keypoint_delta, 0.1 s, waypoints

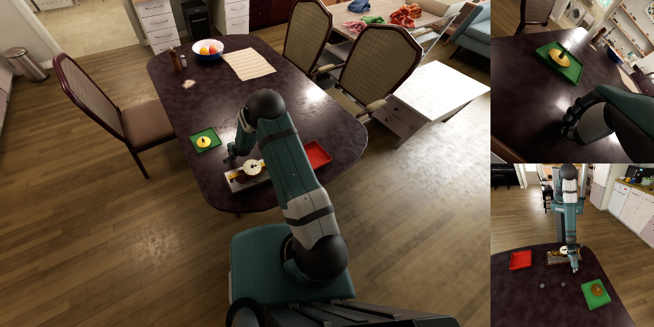R -65 844 584, 1 100 -1, -38 1 92, 6, tips 15 36 124, 24 58 125, 7 57 125. Base. Camera 863, 0 84 54, 100 0 0

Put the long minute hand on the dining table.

R500505500497500506502500495t501512496i499494498m500494497 B500500499
